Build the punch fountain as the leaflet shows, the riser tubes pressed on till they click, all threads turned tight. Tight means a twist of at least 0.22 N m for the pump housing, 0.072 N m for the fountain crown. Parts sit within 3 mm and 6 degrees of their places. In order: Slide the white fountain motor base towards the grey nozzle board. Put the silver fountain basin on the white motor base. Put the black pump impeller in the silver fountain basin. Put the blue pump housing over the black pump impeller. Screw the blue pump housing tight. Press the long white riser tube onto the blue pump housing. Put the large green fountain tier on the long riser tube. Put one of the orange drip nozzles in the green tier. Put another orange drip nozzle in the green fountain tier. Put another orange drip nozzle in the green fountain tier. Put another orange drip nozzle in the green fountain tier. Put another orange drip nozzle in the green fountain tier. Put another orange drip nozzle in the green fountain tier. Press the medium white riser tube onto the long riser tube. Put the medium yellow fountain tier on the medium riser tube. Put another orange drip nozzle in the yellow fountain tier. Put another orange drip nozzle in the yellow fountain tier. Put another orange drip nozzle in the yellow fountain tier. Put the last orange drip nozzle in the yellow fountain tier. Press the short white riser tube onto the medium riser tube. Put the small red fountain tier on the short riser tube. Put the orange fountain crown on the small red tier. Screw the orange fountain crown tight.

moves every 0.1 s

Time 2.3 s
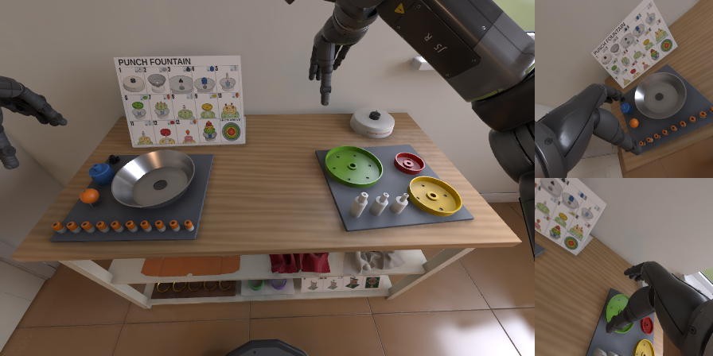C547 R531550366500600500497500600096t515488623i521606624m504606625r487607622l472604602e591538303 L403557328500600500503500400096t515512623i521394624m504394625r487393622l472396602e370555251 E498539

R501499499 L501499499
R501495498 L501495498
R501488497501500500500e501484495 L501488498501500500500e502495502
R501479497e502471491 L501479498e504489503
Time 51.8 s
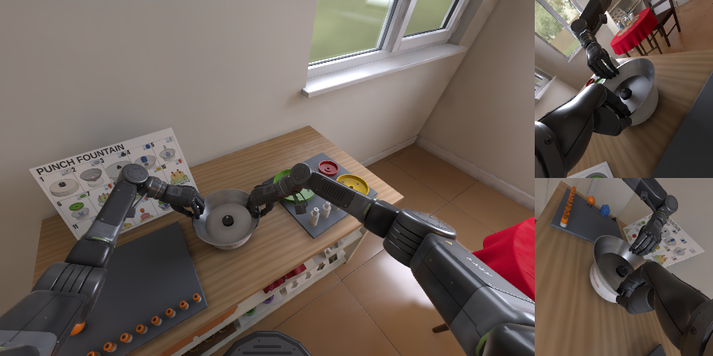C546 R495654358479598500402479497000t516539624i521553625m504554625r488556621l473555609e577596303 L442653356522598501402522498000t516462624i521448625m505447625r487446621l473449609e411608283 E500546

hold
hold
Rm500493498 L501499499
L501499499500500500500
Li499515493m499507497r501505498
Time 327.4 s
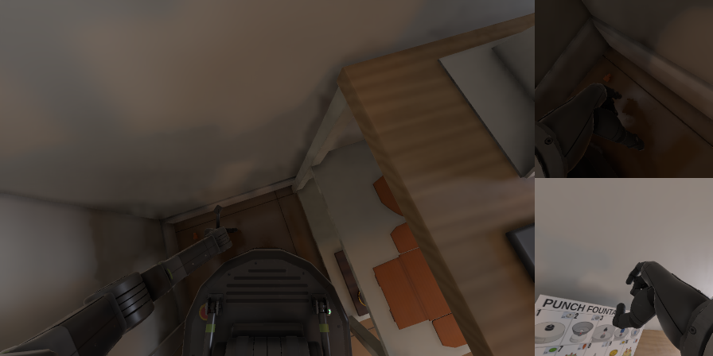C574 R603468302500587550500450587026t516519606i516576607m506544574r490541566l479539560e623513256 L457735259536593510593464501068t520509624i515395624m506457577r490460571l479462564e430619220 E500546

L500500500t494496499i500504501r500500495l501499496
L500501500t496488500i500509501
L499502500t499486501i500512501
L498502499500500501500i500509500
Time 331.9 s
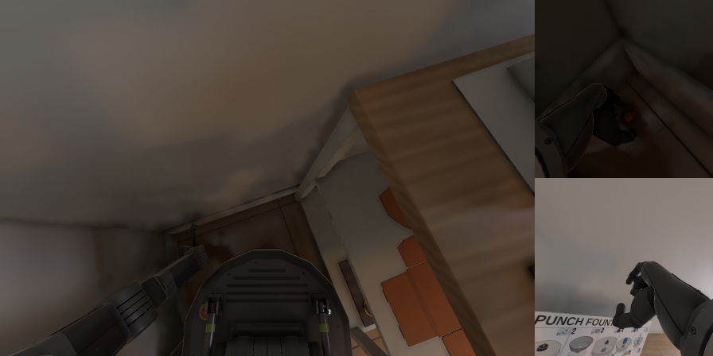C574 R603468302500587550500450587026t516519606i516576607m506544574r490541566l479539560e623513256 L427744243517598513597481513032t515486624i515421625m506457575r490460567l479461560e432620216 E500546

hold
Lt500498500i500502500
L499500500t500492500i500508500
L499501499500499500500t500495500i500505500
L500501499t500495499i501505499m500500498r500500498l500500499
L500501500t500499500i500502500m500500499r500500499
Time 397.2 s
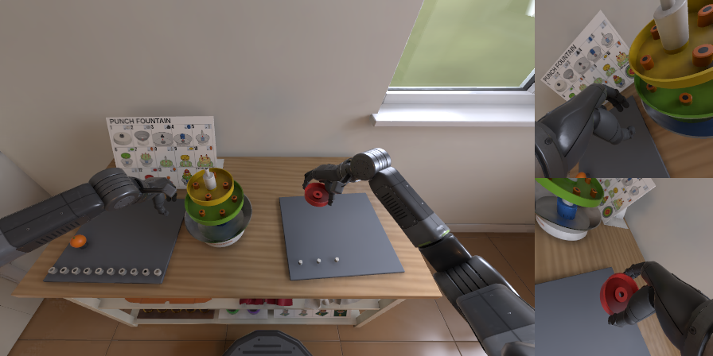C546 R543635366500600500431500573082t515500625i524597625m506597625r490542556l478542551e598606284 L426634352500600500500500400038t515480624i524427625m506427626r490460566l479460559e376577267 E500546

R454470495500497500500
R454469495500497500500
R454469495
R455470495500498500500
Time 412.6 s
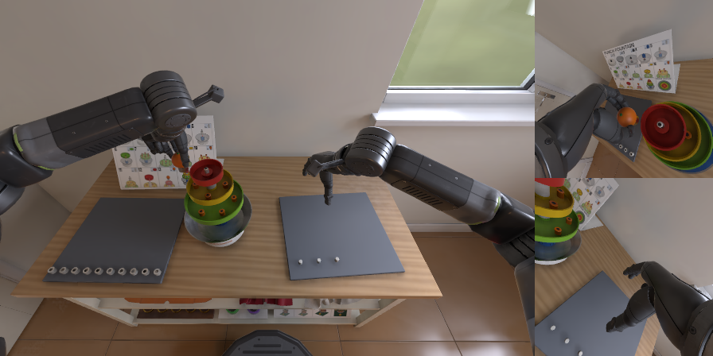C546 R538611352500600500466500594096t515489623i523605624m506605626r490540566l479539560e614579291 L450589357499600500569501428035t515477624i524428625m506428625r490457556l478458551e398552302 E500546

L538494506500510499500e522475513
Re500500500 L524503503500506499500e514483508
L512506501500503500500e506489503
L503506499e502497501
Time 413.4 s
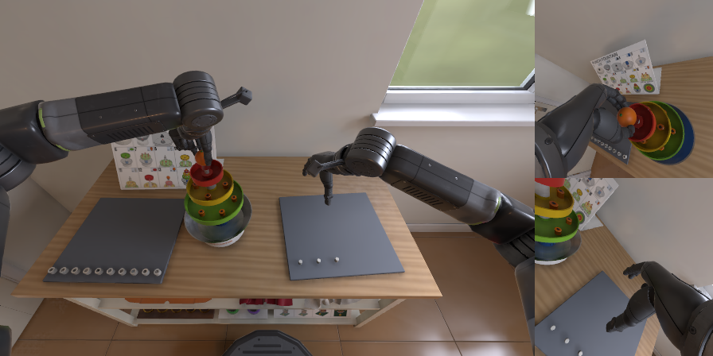C546 R538611352500600500466500594096t515489623i523605624m506605626r490540566l479539560e614579291 L461590359499600500562500421035t516478624i523428625m506428625r490457556l478458551e405544306 E500546

hold
hold
hold
L499499498
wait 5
L499499499
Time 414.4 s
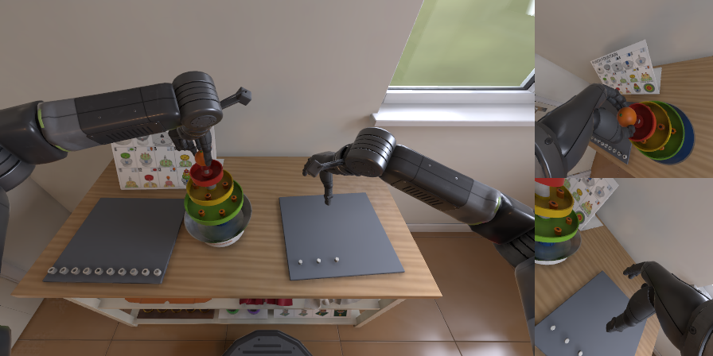C546 R538611352500600500466500594096t515489623i523605624m506605626r490540566l479539560e614579291 L461590359499600500562500421035t516478624i523428625m506428625r490457556l478458551e405544306 E500546

L499501499
L498503500t500487497i500507499m500506499
L498504500
L499504499
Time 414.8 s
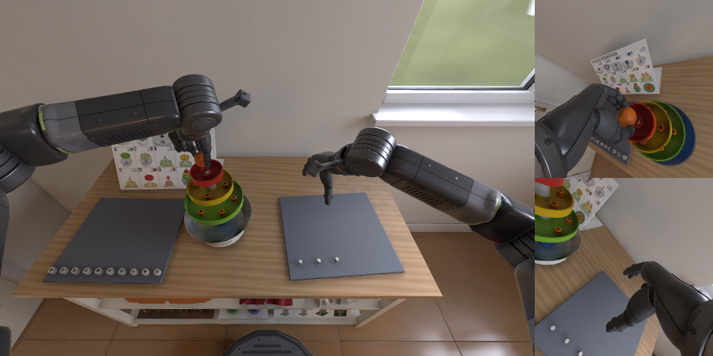C546 R538611352500600500466500594096t515489623i523605624m506605626r490540566l479539560e614579291 L461591359499600500562500421035t515477624i524428625m506428625r490457556l478458551e404545306 E500546

L499504499
L500499499
hold
hold
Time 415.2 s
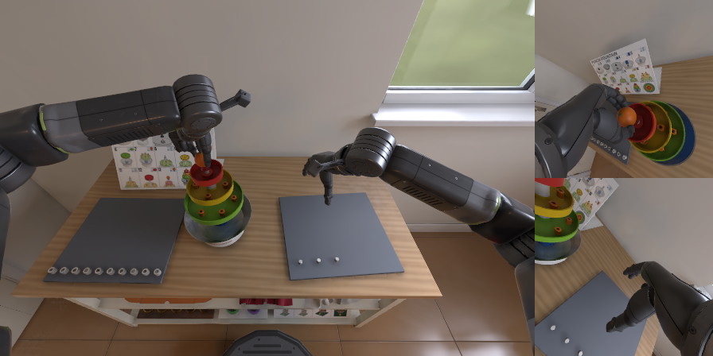C546 R538611352500600500466500594096t515489623i523605624m506605626r490540566l479539560e614579291 L461591359499600500562500421035t515477624i524428625m506427625r490457556l478458551e404545306 E500546

hold
hold
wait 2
L499496499
L499494499
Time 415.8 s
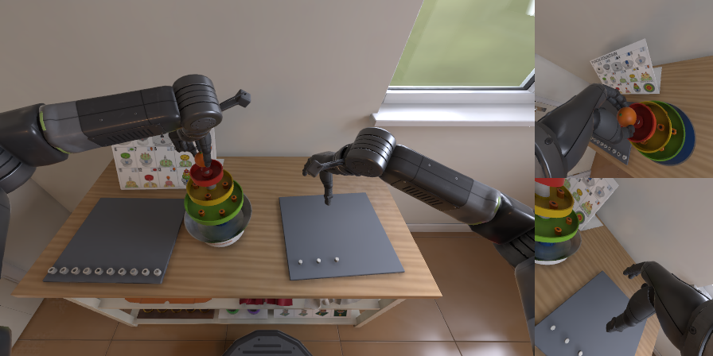C546 R538611352500600500466500594096t515489623i523605624m506605626r490540566l479539560e614579291 L461591359499600500561500421035t515477624i524428625m506427625r490457556l478458551e404545306 E500546

L500494499
L500496498
hold
hold
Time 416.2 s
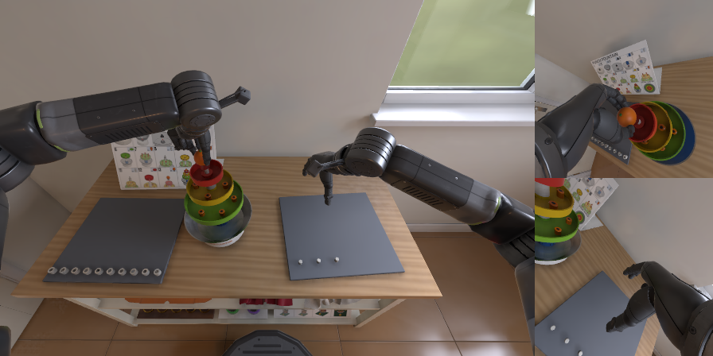C546 R538611352500600500466500594096t515489623i523605624m506605626r490540566l479539560e614579291 L461590359499600500562500421035t515477624i524428625m506427625r490457556l478458551e404545306 E500546

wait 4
L500501499
L500503499
L500505499
L500505499
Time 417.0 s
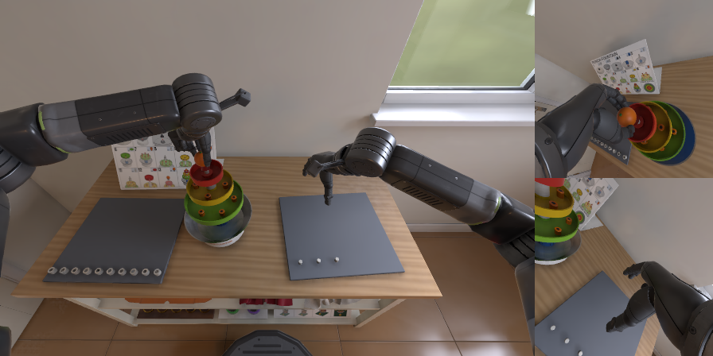C546 R538611352500600500466500594096t515489623i523605624m506605626r490540566l479539560e614579291 L461591359499600500562500421035t515477624i524428625m506427625r490457556l478458551e404545306 E500546

L500504499
L500499499
hold
L499499499
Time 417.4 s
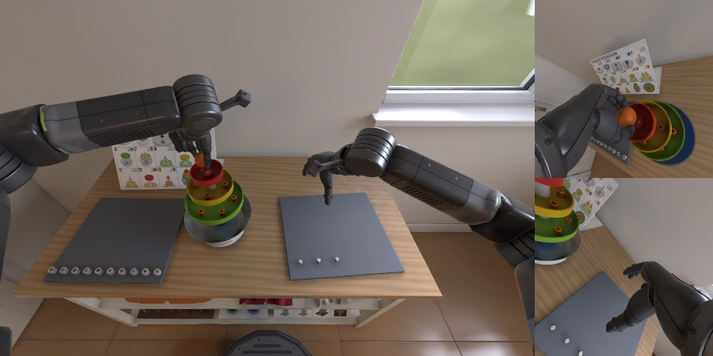C546 R538611352500600500466500594096t515489623i523605624m506605626r490540566l479539560e614579291 L461591359499600500562500421035t515477624i524428625m506427625r490457556l478458551e404546306 E500546

hold
hold
hold
hold
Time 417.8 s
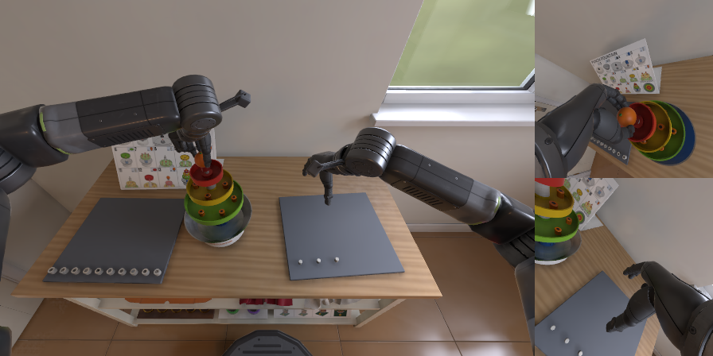C546 R538611352500600500466500594096t515489623i523605624m506605626r490540566l479539560e614579291 L461591359499600500562500421035t515477624i524428625m506427625r490457556l478458551e404546306 E500546

L500496499
L500493499
L500493499
hold
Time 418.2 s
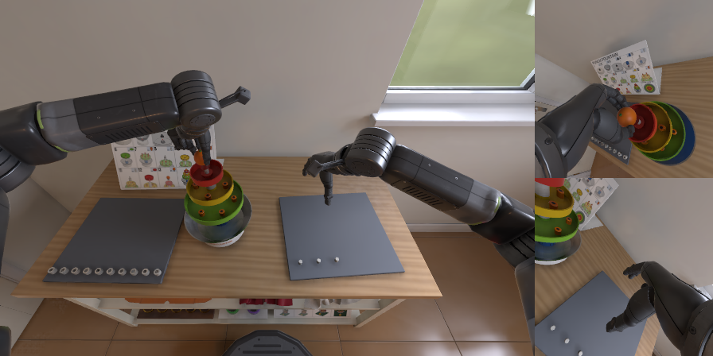C546 R538611352500600500466500594096t515489623i523605624m506605626r490540566l479539560e614579291 L461589359499600500562500421035t515477624i524428625m506427625r490457556l478458551e404545306 E500546

hold
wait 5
L499501499
L499503499
L499504499
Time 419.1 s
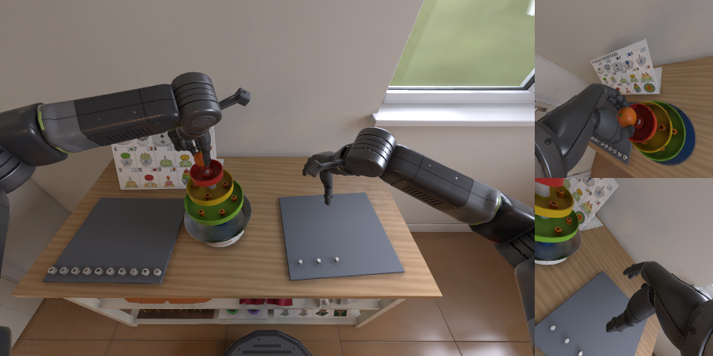C546 R538611352500600500466500594096t515489623i523605624m506605626r490540566l479539560e614579291 L461591359499600500562500421035t515477624i524428625m506427625r490457556l478458551e404545306 E500546

L500503499
L500503499
L500503499
L500499499
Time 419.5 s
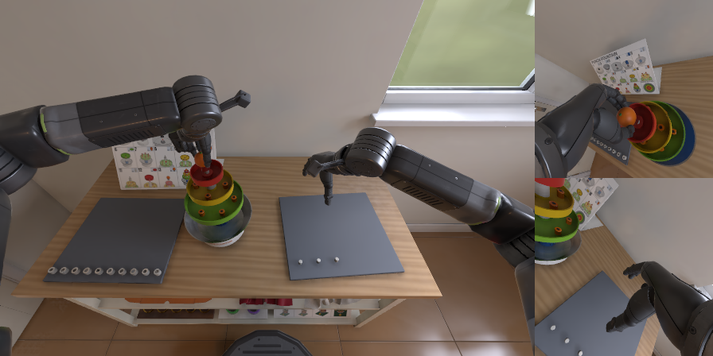C546 R538611352500600500466500594096t515489623i523605624m506605626r490540566l479539560e614579291 L461591359499600500562500421035t515477624i524428625m506427625r490457556l478458551e404546306 E500546

hold
hold
hold
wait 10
Lt502487498m500507498
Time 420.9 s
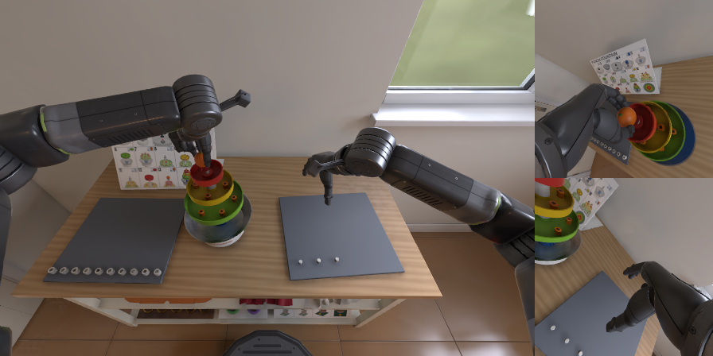C546 R538611352500600500466500594096t515489623i523605624m506605626r490540566l479539560e614579291 L461591359499600500562500421035t515477624i524428625m506427625r490457556l478458551e404546306 E500546

hold
hold
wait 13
L499499499
L499498499
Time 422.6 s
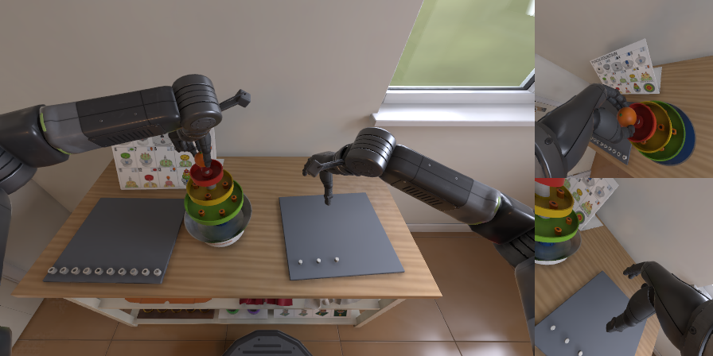C546 R538611352500600500466500594096t515489623i523605624m506605626r490540566l479539560e614579291 L461591359499600500562500421035t516478624i524428625m506428625r490457556l478458551e404546306 E500546

L500497498
L502498498
hold
L501500499
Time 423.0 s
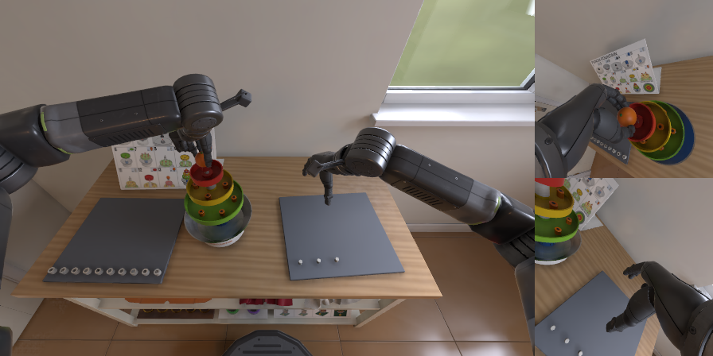C546 R538611352500600500466500594096t515489623i523605624m506605626r490540566l479539560e614579291 L461591359499600500562500421035t516478624i524428625m506428625r490457556l478458551e405546306 E500546

L500501499
L500502499
hold
L499501499
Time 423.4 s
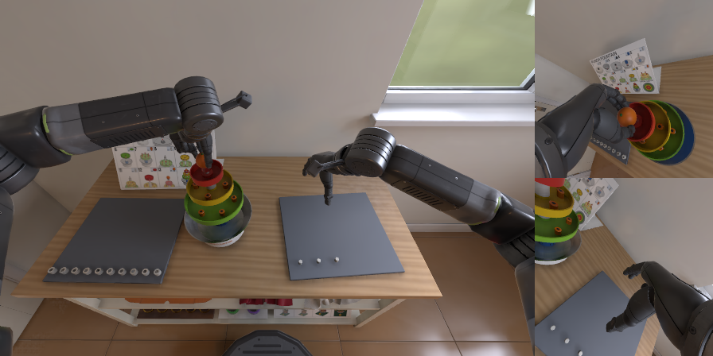C546 R538611352500600500466500594096t515489623i523605624m506605626r490540566l479539560e614579291 L461592359499600500562500421035t516478624i524428625m506428625r490457556l478458551e405546306 E500546

L499501499
L500502499
L500501499
L500502499
L499503499
L500499499
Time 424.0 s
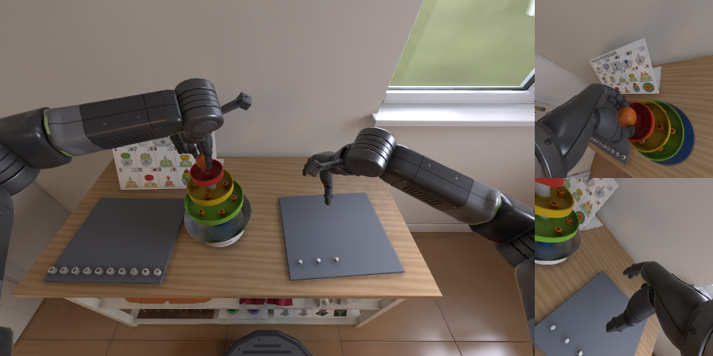C546 R538611352500600500466500594096t515489623i523605624m506605626r490540566l479539560e614579291 L461593359499600500562500421035t516478624i524428625m506428625r490457556l478458551e405547306 E500546

hold
hold
hold
hold
hold
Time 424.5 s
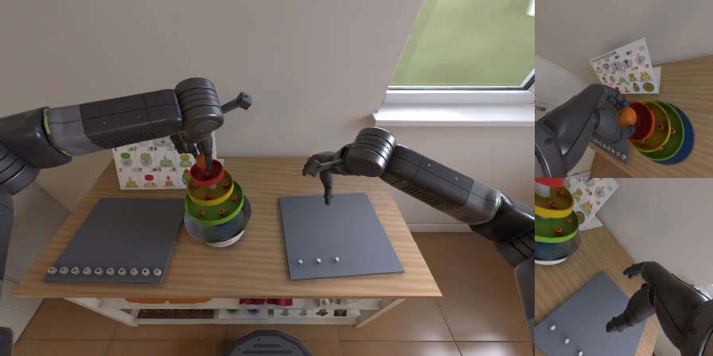C546 R538611352500600500466500594096t515489623i523605624m506605626r490540566l479539560e614579291 L461592359499600500562500421035t516478624i524428625m506428625r490457556l478458551e405547306 E500546

Lt500486497
hold
hold
L499499499500511500500
L499499499500523500500
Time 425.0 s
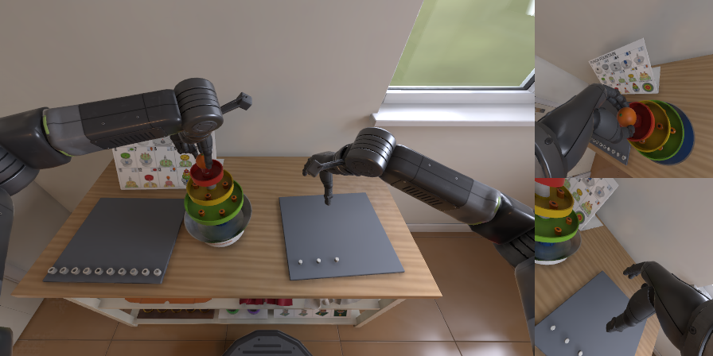C546 R538611352500600500466500594096t515489623i523605624m506605626r490540566l479539560e614579291 L461592359499600500557500418035t515478624i524428625m506428625r490457556l478458551e403547305 E500546

L499500499500537499500
L499500499500546499500e467504475
L499500498500551499500
L499500498500551500500
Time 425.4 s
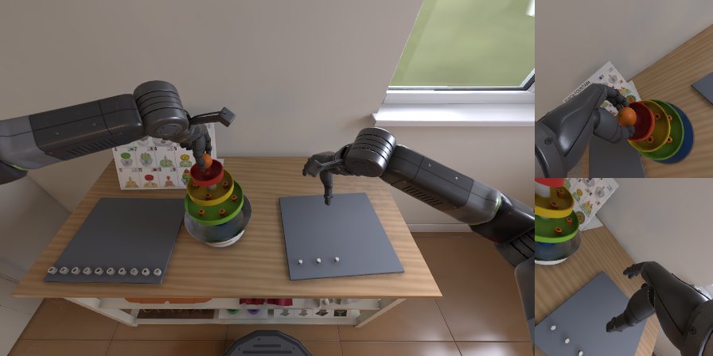C546 R538611352500600500466500594096t515489623i523605624m506605626r490540566l479539560e614579291 L461593359499600499499499400035t515478624i524428625m506428625r490457556l478458551e391548296 E500546

L499500499501549499500
Re500500500 L500500500501547499500e487504486
L500500499500546499500
L500499499500545499500
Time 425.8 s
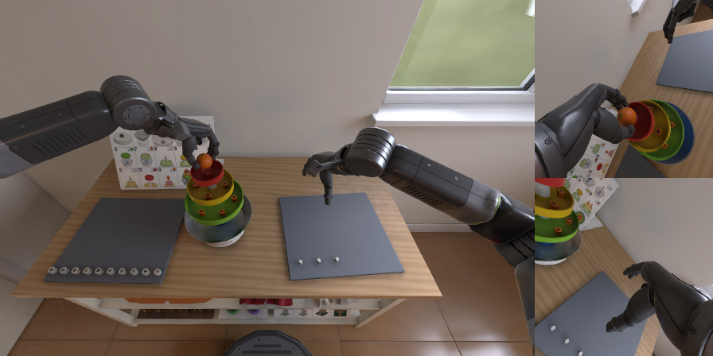C546 R538611352500600500466500594096t515489623i523605624m506605626r490540566l479539560e614579291 L461593359499600500435499424035t515478624i524428625m506428625r490457556l478458551e386551290 E500546

L500500499500546499500
L500500500500548500500
L500500499500549500500
L500500499500551500500
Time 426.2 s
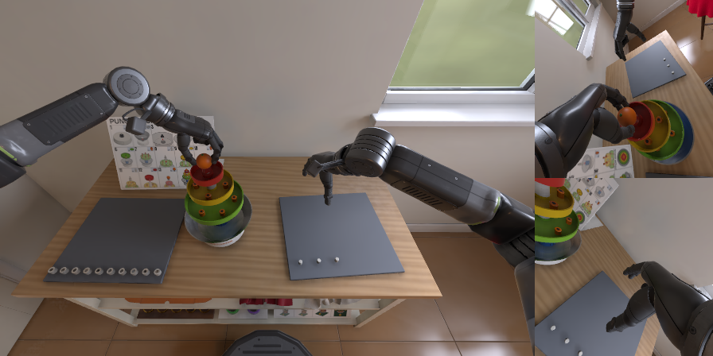C546 R538611352500600500466500594096t515489623i523605624m506605626r490540566l479539560e614579291 L461593359500600500402500482035t515478624i524428625m506428625r490457556l478458551e391555296 E500546

L500500499500552500500e536501529
L501500499500553500500
L501500499500553501500
L501500499500553501500
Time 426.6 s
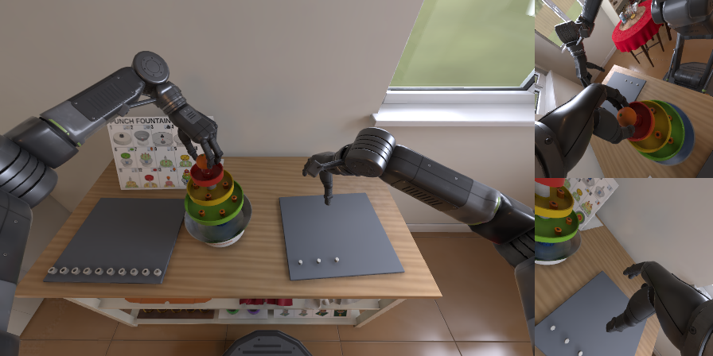C546 R538611352500600500466500594096t515489623i523605624m506605626r490540566l479539560e614579291 L461593359501600501416500554035t515478624i524428625m506428625r490457556l478458551e408555308 E500546

L500500499499549501500t501492498i499504499m500504499e549489522
L500499499499539501500t500499500i500501500m500501500e538483514
L500499499500527502500t500501500i500499500m500499500e526482508
L500499499500514501500t499501500i500498500m500498500
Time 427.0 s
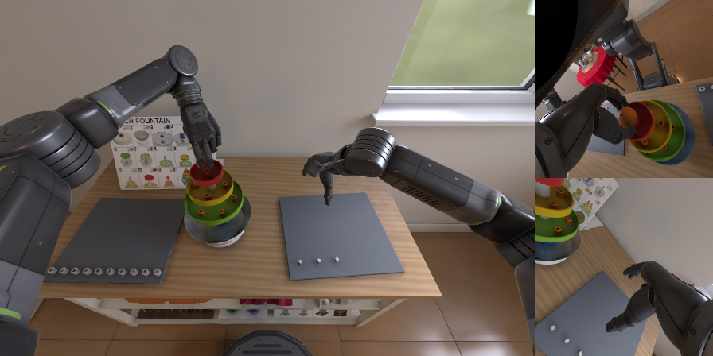C546 R538612352500600500466500594096t515489623i523605624m506605626r490540566l479539560e614579291 L461593359501600500458501591037t516479625i524427625m506427625r490457556l478458551e422550314 E500546

L499499499500500501500t499502500i500498500m500498500e502493500
L499500498500487501500t499502500i500497500m500497500e489496496
L499499498500474501500t500505500i500496500m500496500r500502502l500501502
L498498498500461501500t500504500i500497500r500501504l500502503e463500485
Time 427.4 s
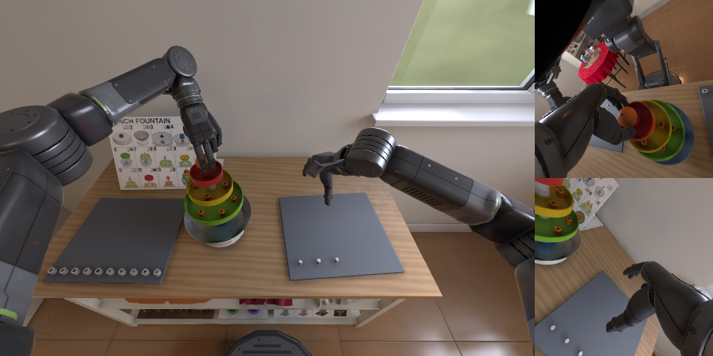C546 R538612352500600500466500594096t515489623i523605624m506605626r490540566l479539560e614579290 L461593359500600500444500583043t515482625i524424625m506424625r490458556l478458552e419548313 E500546

L498499498500452500500r500503505l501502506
L498498498500448500500r500501506l500500504
L499498498500447499500l500500503
L500499499501447499500r500500504l500500502
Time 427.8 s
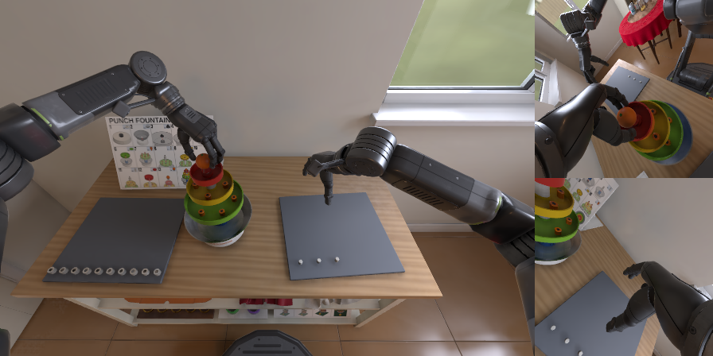C546 R538611352500600500466500594096t515489623i523605624m506605626r490540566l479539560e614579291 L461593359499600499403499526048t515485624i524422625m506422625r490460563l478460557e400548303 E500546

L500499499501448500500
L501498499501450500500r500500502e472487473
L501498499501452499500l501500501
L501498498501456499500
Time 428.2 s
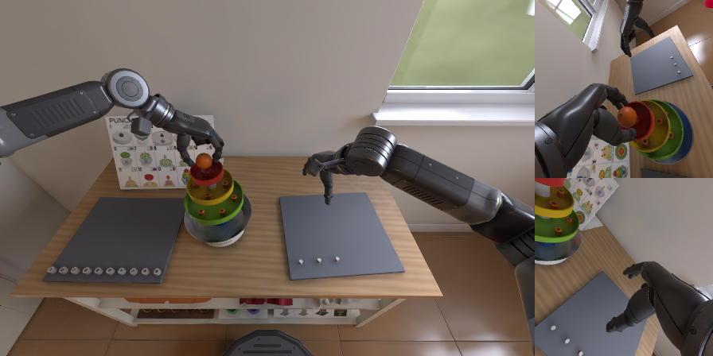C546 R538611352500600500466500594096t515489623i523605624m506605626r490540566l479539560e614579291 L461592359499600500411499455048t515485624i524422625m506422625r490460565l478460559e388544292 E500546

L501498498500459499500l500501501
L501499499500460500500l500501501
L501499499500460500500e504493503
L501499499500459500500e506503508
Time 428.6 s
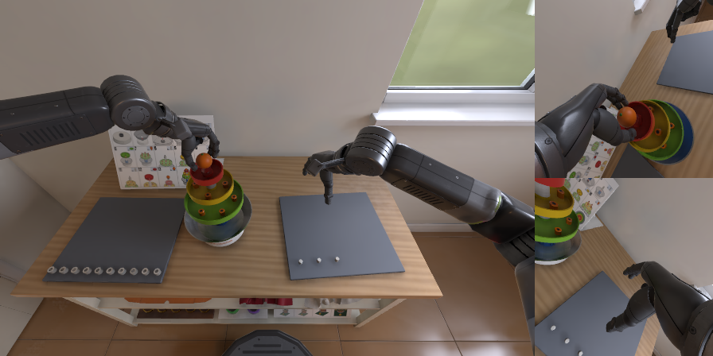C546 R538611352500600500466500594096t515489623i523605624m506605626r490540566l479539560e614579291 L461593359500600500451500413048t515485624i524422625m506422625r490460566l479461560e386539290 E500546

L501499499500455500500
L501499500500450500500
L501499500500448500500e529490525
L501499499500449501500t500497500i500502500m500503500
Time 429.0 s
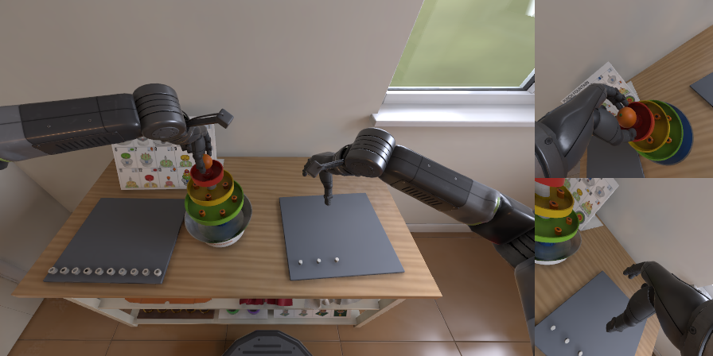C546 R538612352500600500466500594096t515489623i523605624m506605626r490540566l479539560e614579291 L461593359501600500517499401048t515485624i524422625m506422625r490460566l479461560e394539297 E500546

L501498499500457501500t500492500i500507500m500508500
L501498499500468501500t500495500i500505500m500505500
L499499499500481501500t500494499m500502499l500500499
L499500498500494501500t501491498i499503499m500504498r500500497l501500497
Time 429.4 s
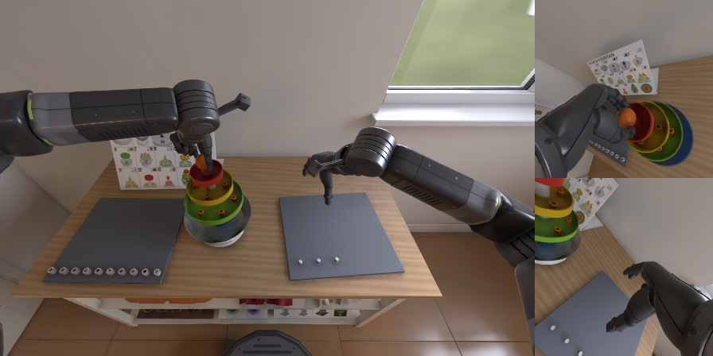C546 R538611352500600500466500594096t515489623i523605624m506605626r490540566l479539560e613579291 L461593359500600501561500420038t515480625i524427625m506426626r490460566l479461560e404538304 E500546

L499500498499508500500t501486497i499505499m500507498
L499499498499521500500t501490498i499504499m500506498r500500497l501499497e485500490
L499499498500535500500t500492499m500506499r500500497l501500497
L499499499500546500500t500491499l500500498e466505475
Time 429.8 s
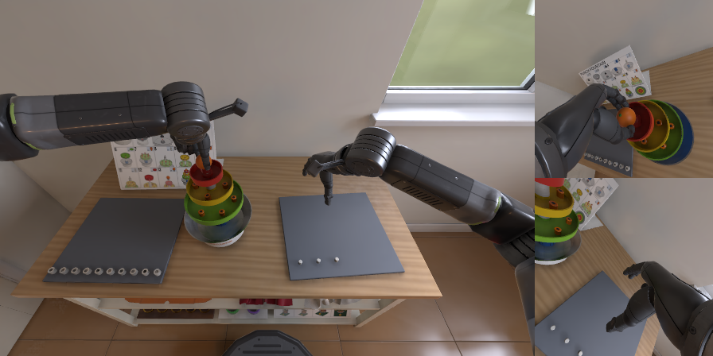C546 R538611352500600500466500594096t515489623i523605624m506605626r490540566l479539560e614579291 L461593359500600500537500407036t516478624i523428625m506427625r490460562l479461556e399538301 E500546

L498500499500551499500t500490498i500505499r500500497l500500498
L499500498500552499500t500488497m500507498r500500497l500500498
L499500499500549499500t500487497i500506499l500499498e480503480
L499499500501545499500r500499498l500499498
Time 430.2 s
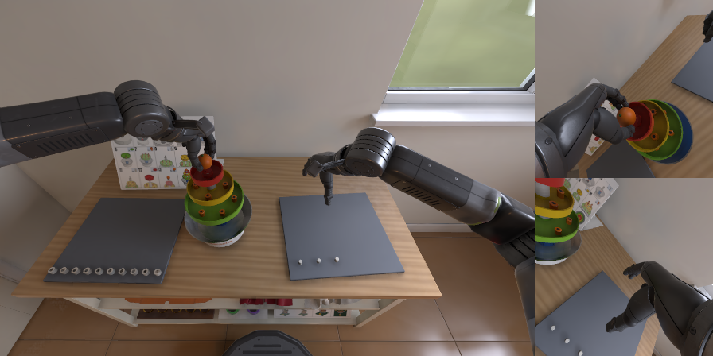C546 R538611352500600500466500594096t515489623i523605624m506605626r490540566l479539560e614579291 L461593359500600499466499406035t516478624i524428625m506427625r490460559l479460553e388541291 E500546

L499499500501542499500
L499499499500542499500r500499499l500499499
L499499499500542500500e505508507
L500499500500543500500r499499499l500499499
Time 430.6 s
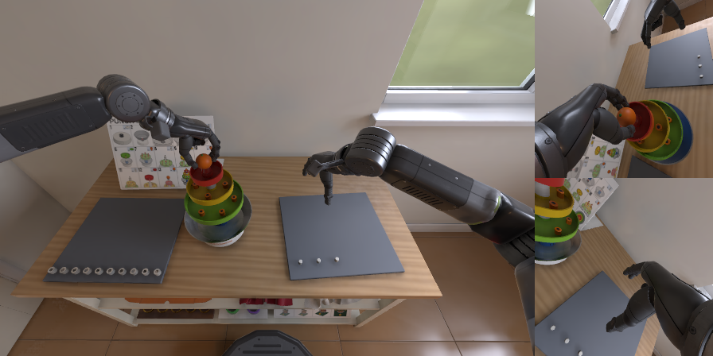C546 R538611352500600500466500594096t515489623i523605624m506605626r490540566l479539560e614579291 L461593358500600500418499442035t516478624i524428625m506427625r490459557l478459552e386544290 E500546

L500499500500546499500
L500500500500549499500e523512524
L500499500500551500500t499488497r500499499
L500499500499552500500
